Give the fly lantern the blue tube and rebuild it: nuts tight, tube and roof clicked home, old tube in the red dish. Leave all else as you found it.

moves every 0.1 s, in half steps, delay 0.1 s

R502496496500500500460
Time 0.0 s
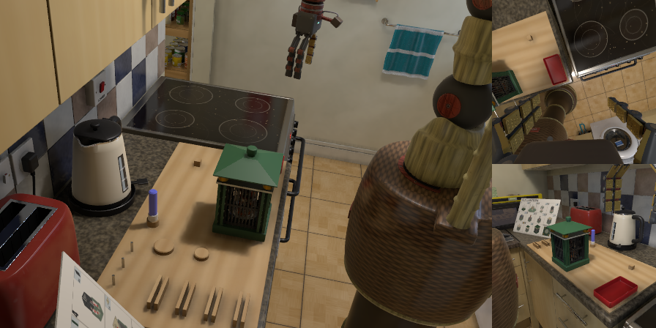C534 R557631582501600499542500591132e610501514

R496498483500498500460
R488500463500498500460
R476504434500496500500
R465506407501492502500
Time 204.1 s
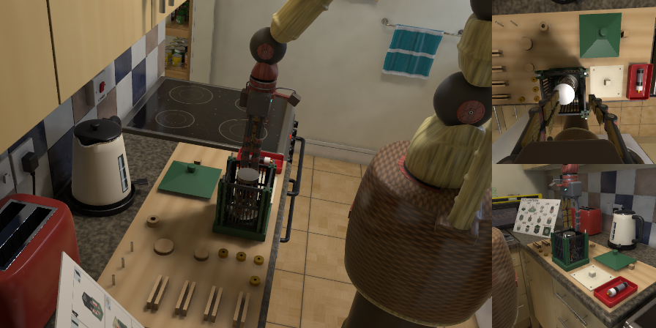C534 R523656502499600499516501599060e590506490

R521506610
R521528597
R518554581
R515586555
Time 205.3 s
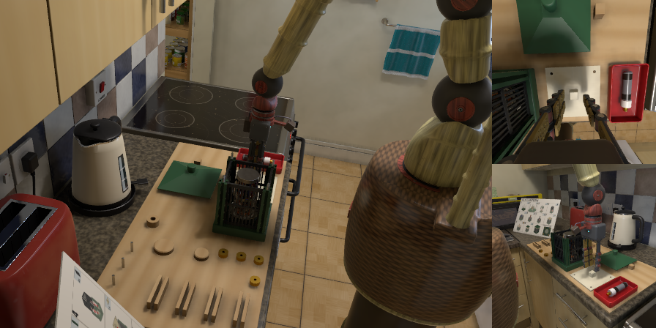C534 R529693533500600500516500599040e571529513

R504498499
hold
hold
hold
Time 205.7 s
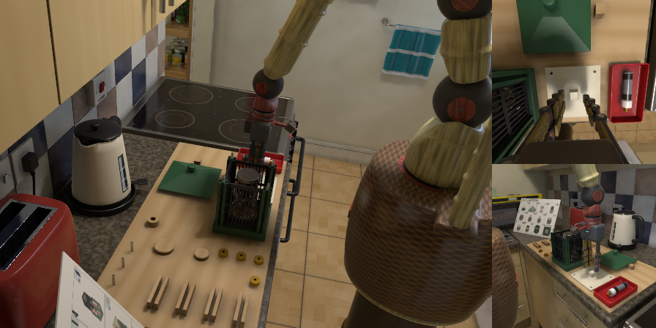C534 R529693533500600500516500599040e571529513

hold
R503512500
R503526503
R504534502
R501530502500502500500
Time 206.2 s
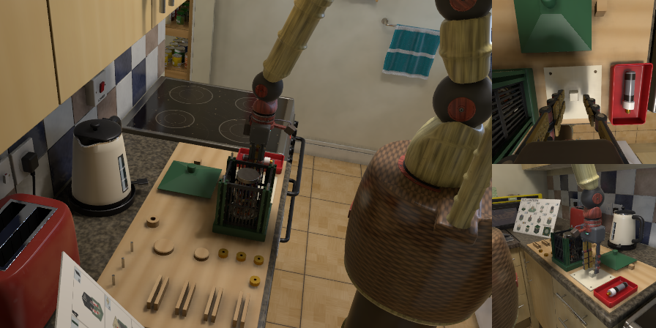C534 R529696533500600500516500599040e569531514

R503518500
hold
R503496500
R503496500500500500470
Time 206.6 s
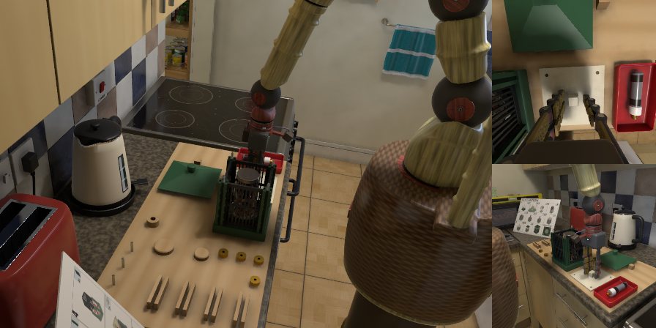C534 R529700534500600500517500599040e567534515

hold
hold
R503498500
hold
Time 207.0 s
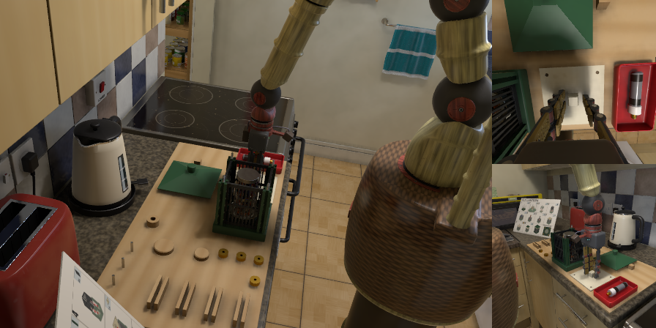C534 R529700534500600500517500599034e567535515

hold
hold
hold
hold
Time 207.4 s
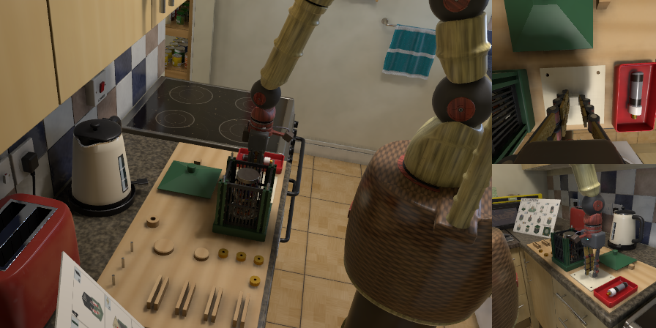C534 R529700534500600500517500599021e567535515

hold
hold
hold
R503472500
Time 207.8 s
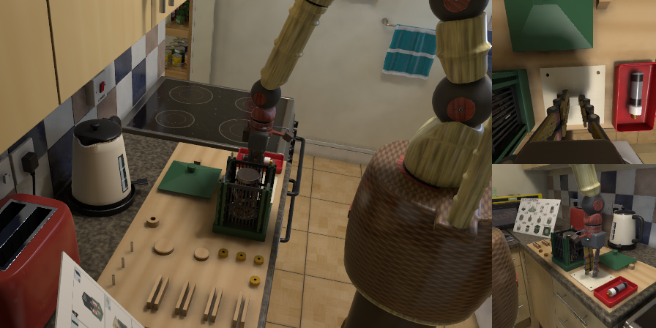C534 R529700533500600500517500599021e567535515

R503444500
R500410500
R503392500
R503380500
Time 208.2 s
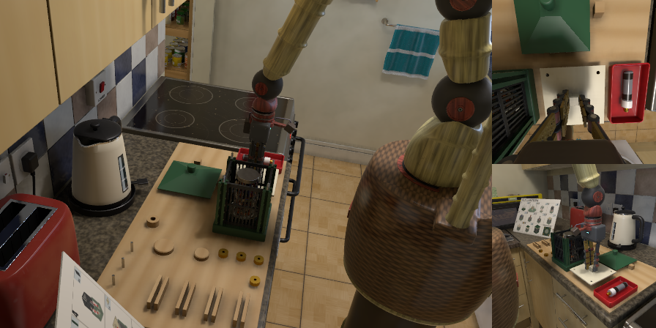C534 R529691533500600500517500599021e572527512

R503380500
R500380500
R499384493
R495402465
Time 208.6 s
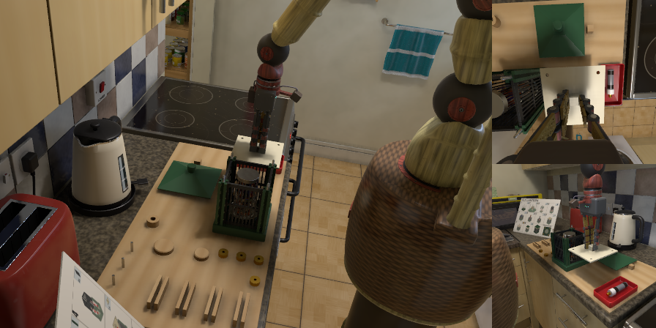C534 R529666533500600500517500599021e586513505

R490428431
R485464403
R482492393
R486504408
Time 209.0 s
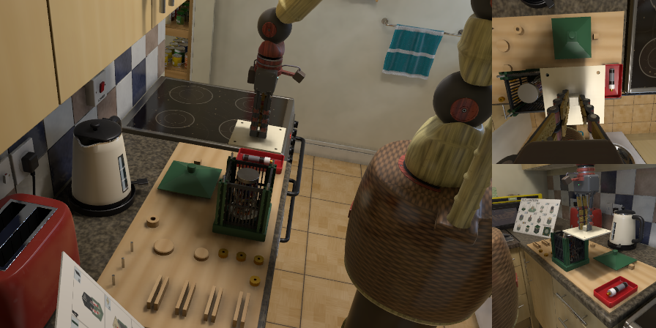C534 R527651521500600501517499599021e594505496

R491504432
R498500466
hold
R504496502
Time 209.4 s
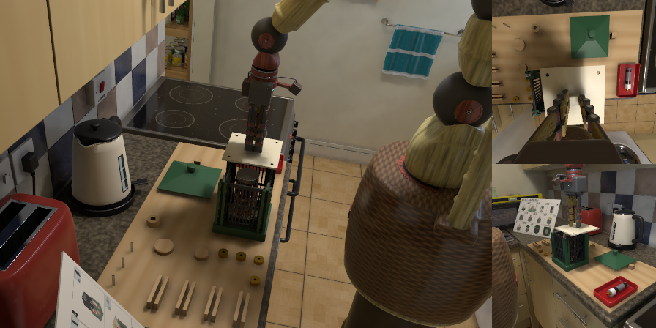C534 R524653506501600501517499599021e593505491

R504498502498500501500
hold
hold
hold
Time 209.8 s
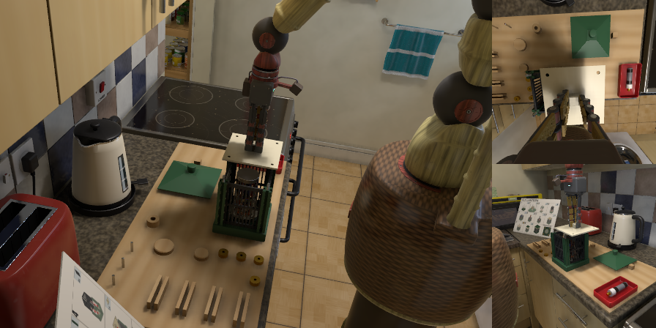C534 R524653506500600500517500599021e593505491

hold
hold
hold
hold
R500496482
